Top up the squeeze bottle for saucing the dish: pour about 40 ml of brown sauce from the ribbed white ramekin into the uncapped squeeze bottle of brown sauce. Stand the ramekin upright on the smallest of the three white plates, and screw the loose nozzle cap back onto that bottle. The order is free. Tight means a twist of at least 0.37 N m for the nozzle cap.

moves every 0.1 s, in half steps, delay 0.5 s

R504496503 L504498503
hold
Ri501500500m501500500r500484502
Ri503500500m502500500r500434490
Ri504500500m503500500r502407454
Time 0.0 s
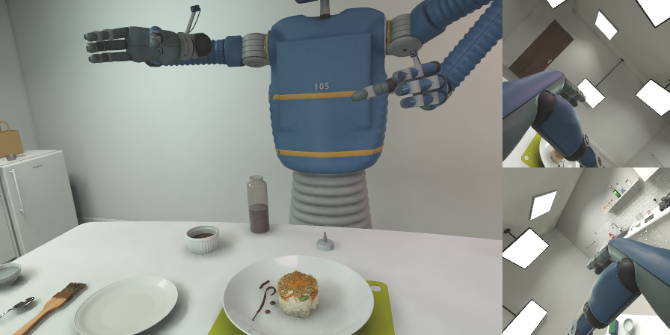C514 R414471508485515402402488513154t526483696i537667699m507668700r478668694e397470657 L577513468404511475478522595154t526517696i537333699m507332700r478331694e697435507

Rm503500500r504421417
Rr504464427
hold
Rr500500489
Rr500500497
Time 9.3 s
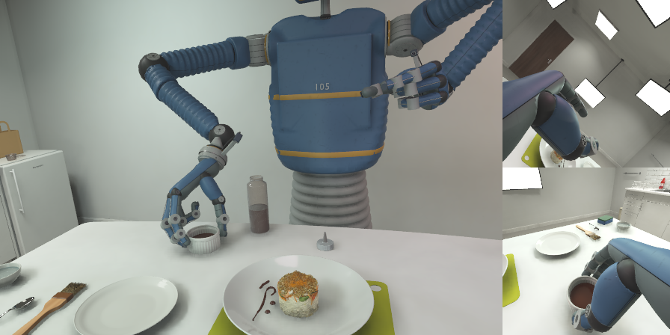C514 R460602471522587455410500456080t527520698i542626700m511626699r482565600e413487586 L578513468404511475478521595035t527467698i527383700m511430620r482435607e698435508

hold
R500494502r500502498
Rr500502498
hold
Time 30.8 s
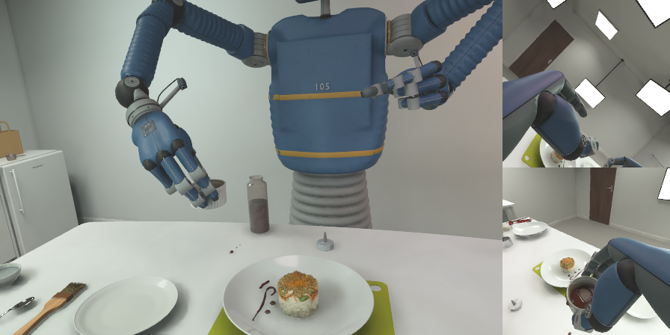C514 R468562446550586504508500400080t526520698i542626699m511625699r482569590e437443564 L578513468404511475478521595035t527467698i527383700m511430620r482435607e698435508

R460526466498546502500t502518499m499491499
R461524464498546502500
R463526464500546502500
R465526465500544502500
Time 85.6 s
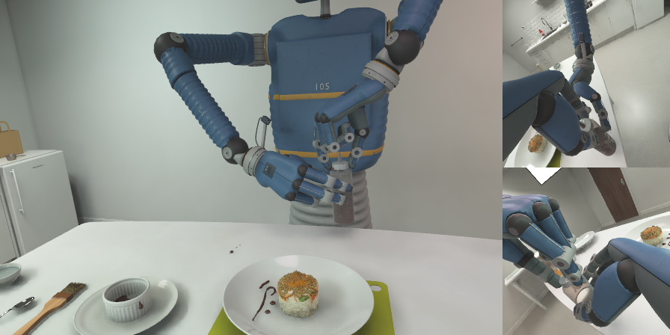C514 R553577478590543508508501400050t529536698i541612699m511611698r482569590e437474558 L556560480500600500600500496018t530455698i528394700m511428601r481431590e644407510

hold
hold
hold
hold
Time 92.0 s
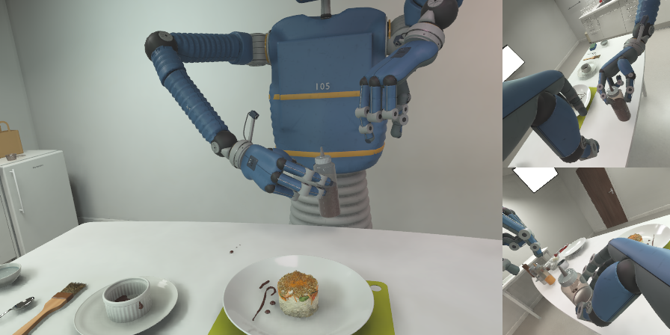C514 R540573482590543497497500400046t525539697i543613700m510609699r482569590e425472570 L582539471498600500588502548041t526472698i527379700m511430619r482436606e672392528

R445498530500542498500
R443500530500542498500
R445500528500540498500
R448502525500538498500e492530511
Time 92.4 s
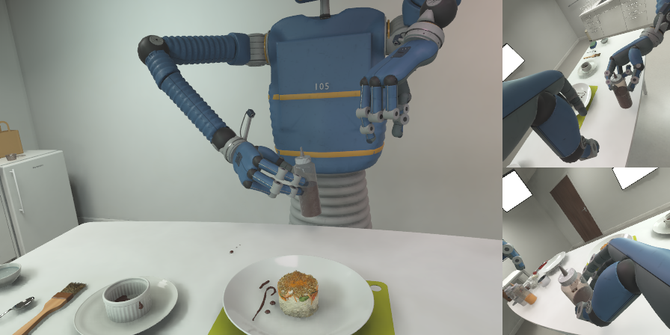C514 R527573486587543474471500404046t526539697i542613700m510609698r482569590e417473579 L582540471499600500588501548041t526472698i527379700m511430619r482436606e669391528

R450502523500534498500e497534510
R452506521498532498500e497534506
R457514520498526498500e499538506
R461522517498518498500
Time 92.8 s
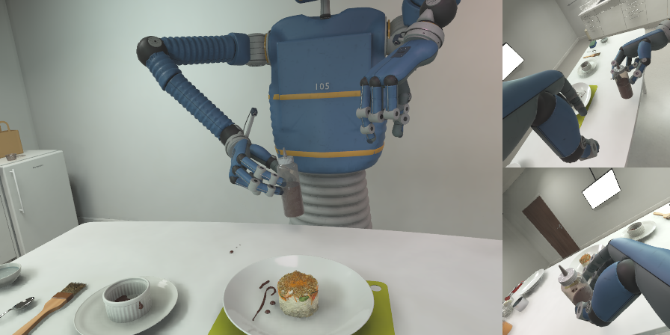C514 R516574490576543451446500416046t527539697i542613700m510609698r482569590e415474582 L582540471500600500588500548041t526472698i527379700m511430619r482436606e667390529

R466528511498510498500
R468530510
R479524507
R489512506
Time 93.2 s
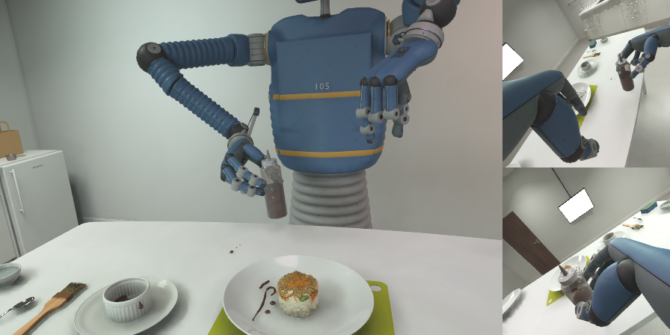C514 R506575493562544435428501431046t527539697i542613700m510609698r482569590e413479584 L582540471500600500588500548041t526472698i527379700m511430619r482436606e667390529

hold
Rm500493498
hold
hold
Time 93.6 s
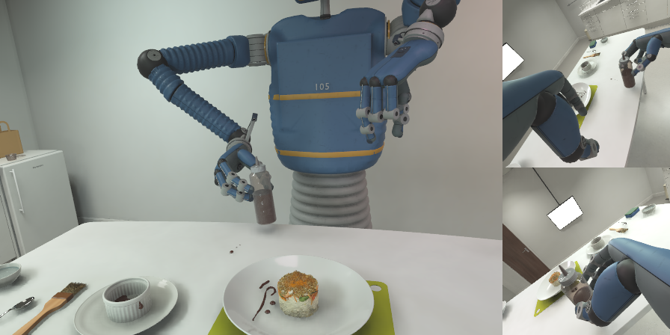C514 R499580495557543430422502438046t527539697i542613700m510609698r482569590e412484587 L582540471500600500588500548041t526472698i527379700m511430619r482436606e667390529

hold
hold
L504500501
hold
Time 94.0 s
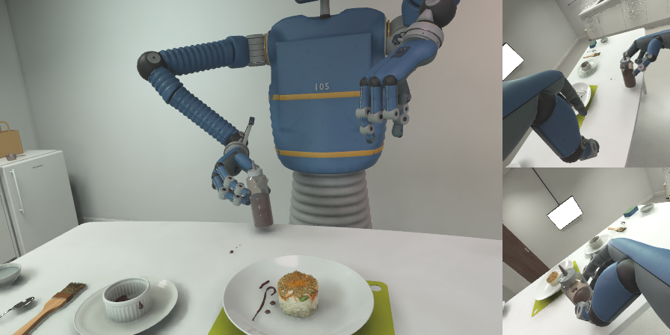C514 R497582496557542430422502437046t527539697i542613700m510609698r482569590e412485588 L582540471500600500588500548041t526472698i527379700m511430619r482436606e667390529

hold
hold
hold
R500500502501500504500
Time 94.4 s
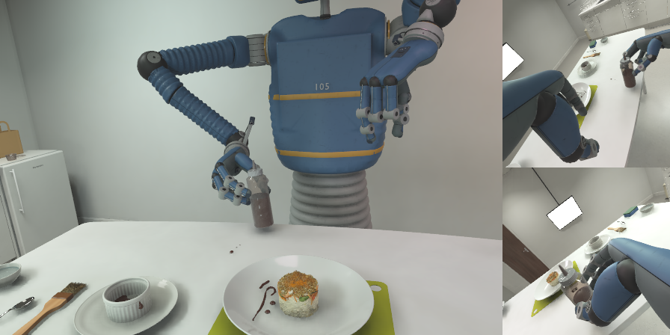C514 R497582496557543430422502437046t527539697i542613700m510609698r482569590e412485587 L582540471500600500588500548041t526472698i527379700m511430619r482436606e667390529

R499502504503500507500
R499504504505500509500
R499506504507500507500
R499506504505502507500
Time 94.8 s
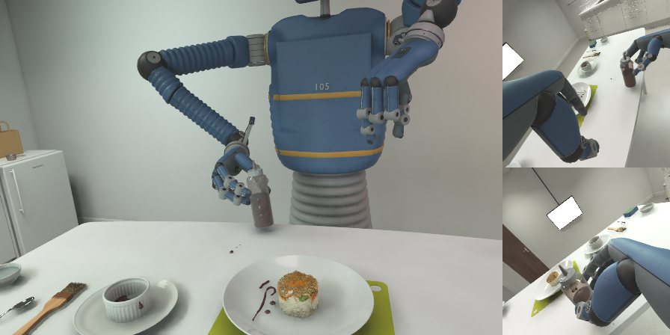C514 R497582496557543430422502437046t527539697i542613700m510609698r482569590e412485587 L582540470500600500588500548041t526472698i527379700m511430619r482436606e667390528

R500504502505502507500
R499502504505500507500
R500502502
R501500504503500505500
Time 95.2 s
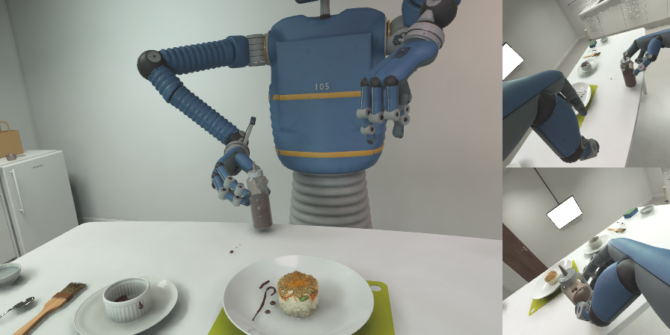C514 R497583496556546431422500437046t527539697i542613700m510609699r482569590e412484586 L582540470500600500588500548041t526472698i527379700m511430619r482436606e667390528

hold
R502496502
hold
hold
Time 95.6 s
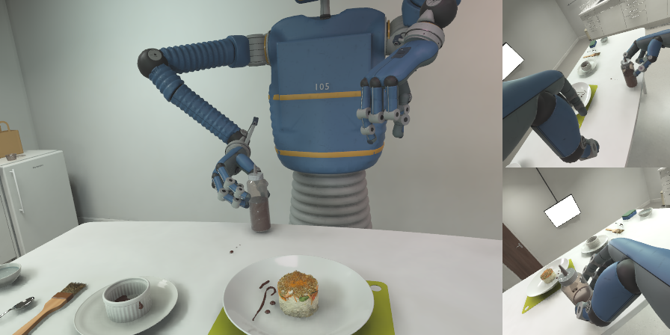C514 R496585496553550432422499438046t527539697i542613700m510609699r482569590e414483585 L582540470500600500588500548041t526472698i527379700m511430619r482436606e667390528

hold
hold
hold
hold
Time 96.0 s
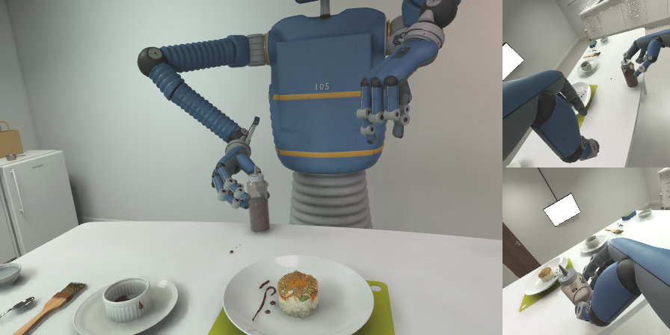C514 R496586497552553433421499438046t527539697i542613700m510609699r482569590e414482584 L582540470500600500588500548041t526472698i527379700m511430619r482436606e667390529

Ri497479494m500494498
hold
hold
hold
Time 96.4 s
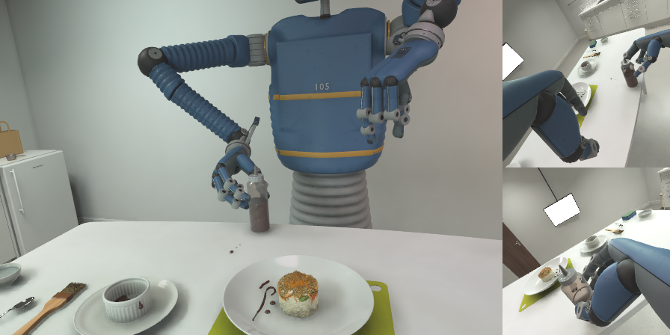C514 R496586496552553433422499438046t527539697i542613700m510609699r482569590e414482584 L582540470500600500588500548041t526472698i527379700m511430619r482436606e667390528

hold
hold
hold
hold
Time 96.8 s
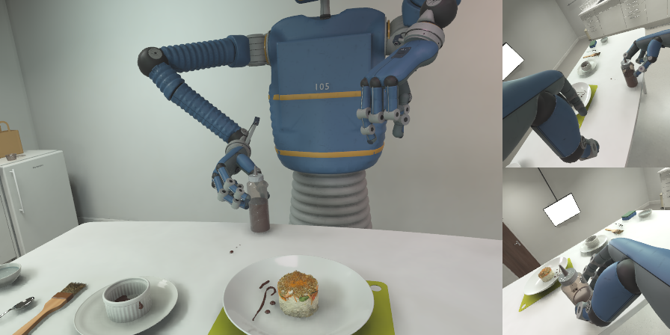C514 R496586496552553433422499438046t527539697i542613700m510609699r482569590e414482584 L582540470500600500588500548041t526472698i527379700m511430619r482436606e667390528

hold
hold
hold
hold
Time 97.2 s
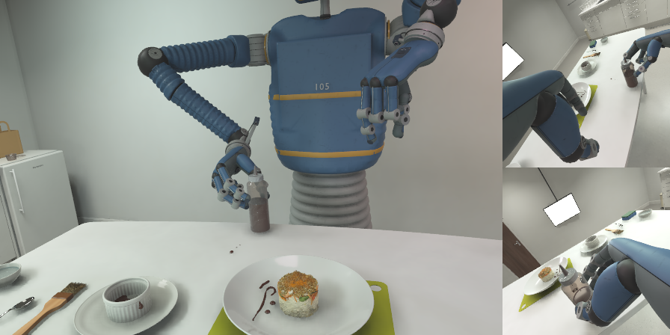C514 R496586496552553433422499438046t527539697i541613700m510608698r482569590e414482584 L582540470500600500588500548041t526472698i527379700m511430619r482436606e667390528

hold
hold
hold
hold
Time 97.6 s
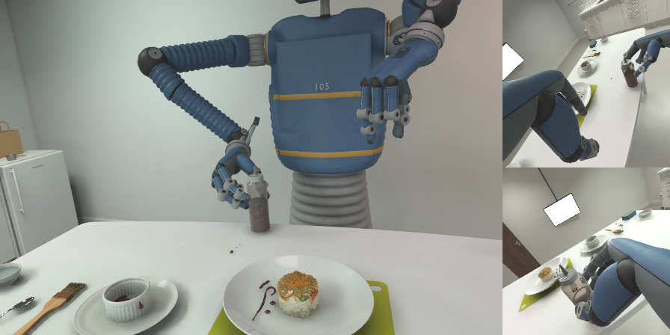C514 R496586496552553433422499438046t527539697i541613700m510608698r482569590e414482584 L582540470500600500588500548041t526472698i527379700m511430619r482436606e667390528

hold
hold
hold
hold
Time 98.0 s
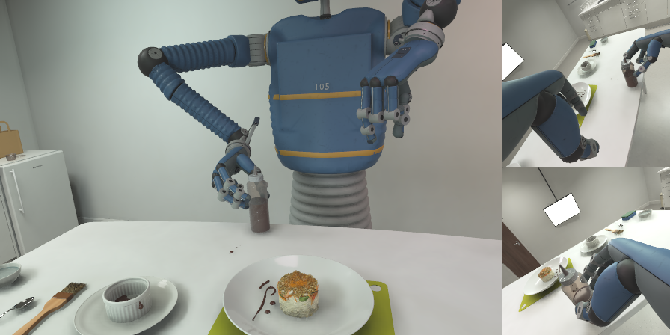C514 R496586496552553433422499438046t527539697i541613700m510608698r482569590e414482584 L582540470500600500588500548041t526472698i527379700m511430619r482436606e667390528

hold
hold
hold
hold
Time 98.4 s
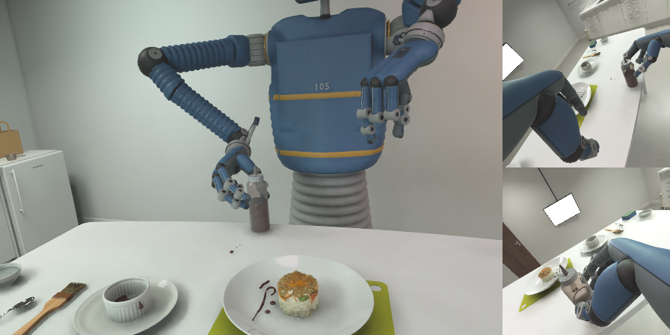C514 R496586496552553433422499438046t527539697i541613700m510608698r482569590e414482584 L582540470500600500588500548041t526472698i527379700m511430619r482436606e667390528

hold
hold
hold
hold
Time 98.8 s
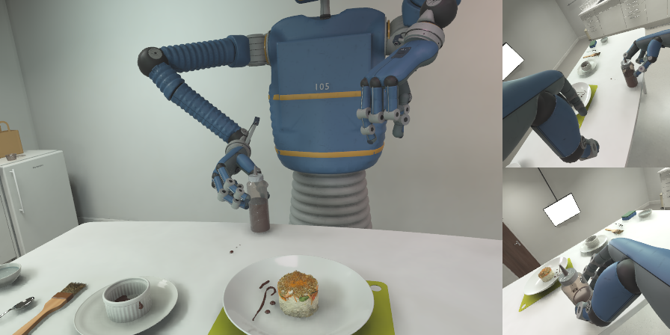C514 R496586496552553433422499438046t527539697i541613700m510608698r482569590e414482584 L582540470500600500588500548041t526472698i527379700m511430619r482436606e667390528

hold
Rt503519496i499485497m500496499
Rt501506499i500496499m500499500
Rt500499500i500501500m500501500
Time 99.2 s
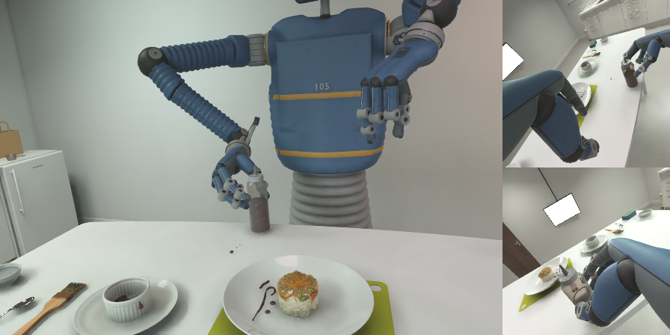C514 R496586496552553433422499438046t527539697i541613700m510608698r482569590e414482584 L582540470500600500588500548041t526472698i527379700m511430619r482436606e667390528

Rt501498500i499502500m500502500
Rt501497500i499503500m500504500
R502498502t501496500i500504500m500506500r500500501
Rt500487500i500513499m500514500r500498507
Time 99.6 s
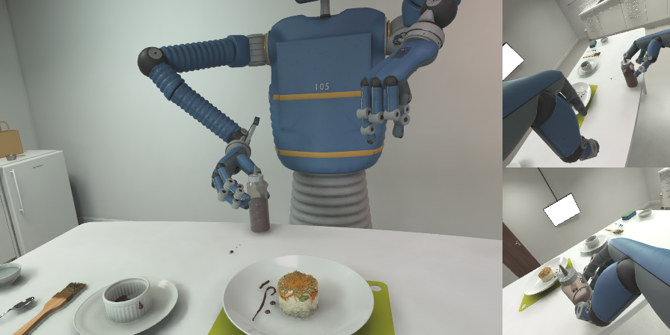C514 R496586496552553433422499438046t527539697i541613700m510608698r482569590e414482584 L582540470500600500588500548041t526472698i527379700m511430619r482436606e667390528

Rt500486501i501511500m500514501r500498508
Rt500490500i500507500m501511501r500498508
Rt500496500r500499508
Rr500498508
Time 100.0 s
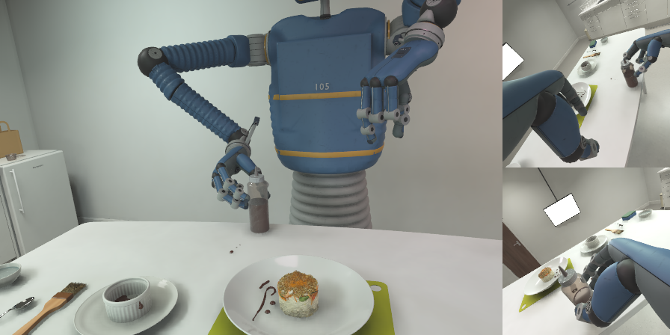C514 R496585496552552433422499438051t526536698i541616700m510611699r482569590e414482584 L582540470500600500588500548041t526472698i527379700m511430619r482436606e667390528

hold
R499494506t500496500i500504500m500504500r500499503
R492486515t500494500i500506500m500506500
R482478526r500500501
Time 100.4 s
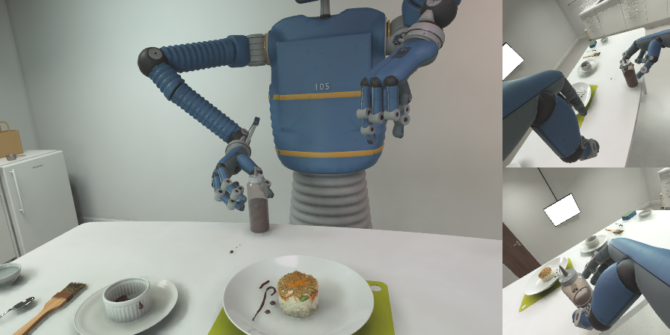C514 R496586496552552433422499438078t526523698i542628700m511626700r482567598e414482584 L582540470500600500588500548041t526472698i527379700m511430619r482436606e667390528

R475472535
R472466540
R467458546
R465448549
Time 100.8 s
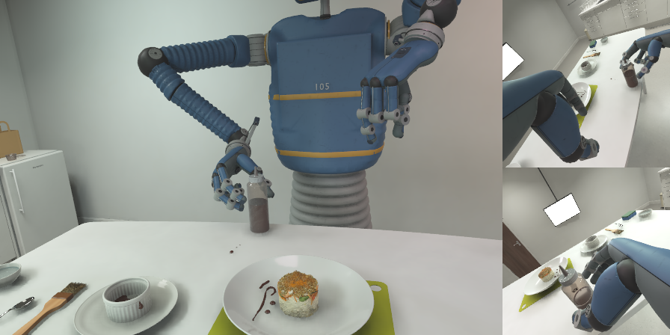C514 R496586496552552433422499438081t526521698i541629700m511628700r482565606e414482584 L582540470500600500588500548041t526472698i527379700m511430619r482436606e667390528

R462434551
R463422549
R465414547
R469416544
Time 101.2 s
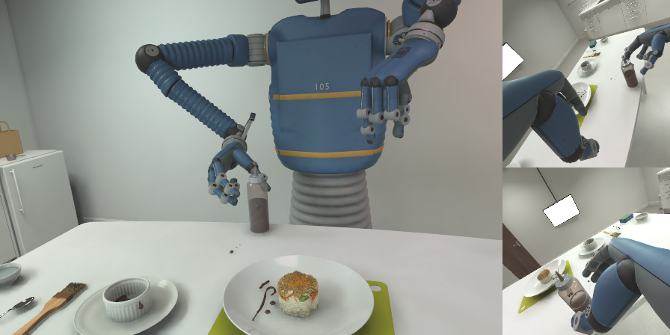C514 R492582502552553433421499438091t526516698i541634700m511633700r482565606e410478590 L582540471500600500588500548041t526472698i527379700m511430619r482436606e667390528

R482440530
hold
hold
hold
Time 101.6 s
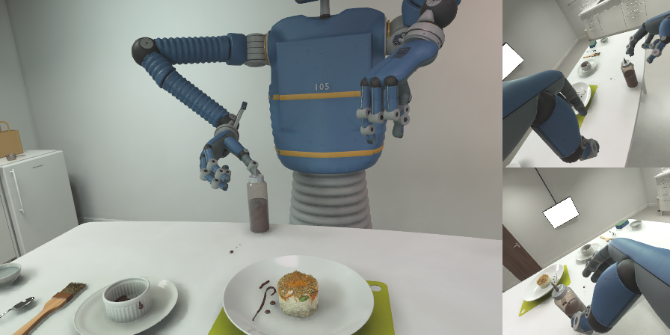C514 R485572510552553433421499438092t526516698i541634700m511633700r482565606e403470605 L582540471500600500588500548041t526472698i527379700m511430619r482436606e667390528

L504498501
hold
hold
hold
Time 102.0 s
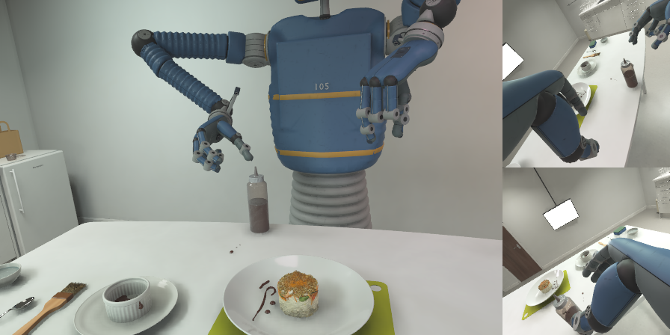C514 R481561516552553433422499438092t526516698i541634700m511634700r482565606e399462620 L582540471500600500588500548041t526472698i527379700m511430619r482436606e667390528

hold
hold
hold
hold
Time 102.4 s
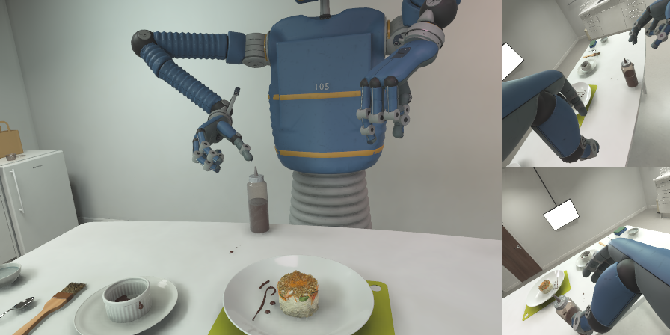C514 R481561516552552433422499438092t526516698i541634700m511634700r482565606e399462620 L582540470500600500588500548041t526472698i527379700m511430619r482436606e667390528

hold
hold
hold
hold
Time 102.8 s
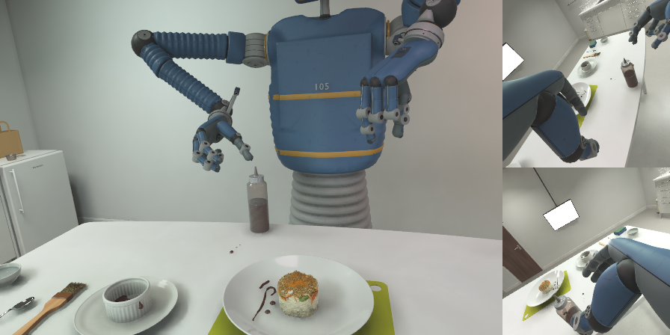C514 R481561516552552433421499438092t526516698i541634700m511634700r482565606e399462620 L582540471500600500588500548041t526472698i527379700m511430619r482436606e667390528

hold
hold
hold
hold
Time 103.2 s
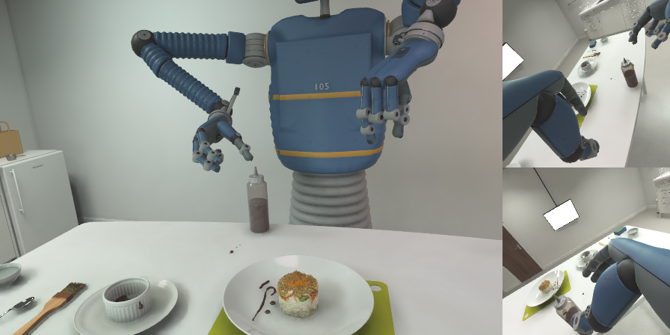C514 R481561516552552433422499438092t526516698i541634700m511634700r482565606e399462620 L582540471500600500588500548041t526472698i527379700m511430619r482436606e667390528

hold
hold
hold
hold
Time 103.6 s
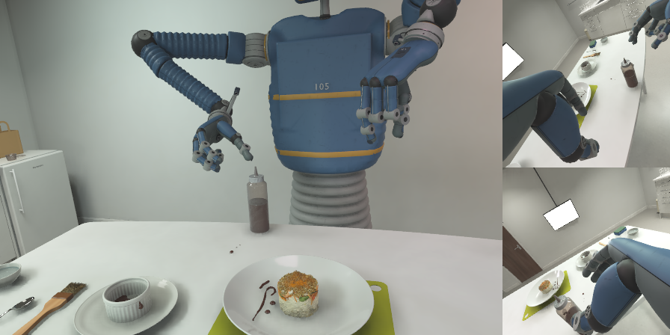C514 R481561516552552433422499438092t526516698i541634700m511634700r482565606e399462620 L582540471500600500588500548041t526472698i527379700m511430619r482436606e667390528

done
